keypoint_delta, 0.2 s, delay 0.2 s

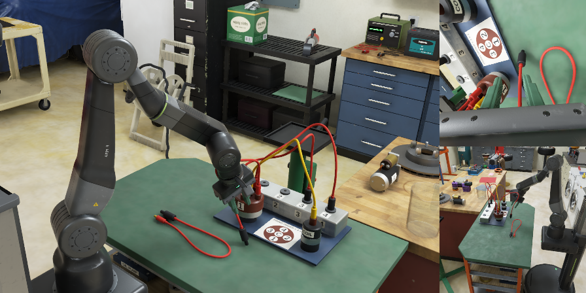R 79 749 1176, 25 91 33, -77 39 -50, 34. Base. Camera 904, 1 43 90, 100 -2 0

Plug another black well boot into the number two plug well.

R492555472517479517503481555
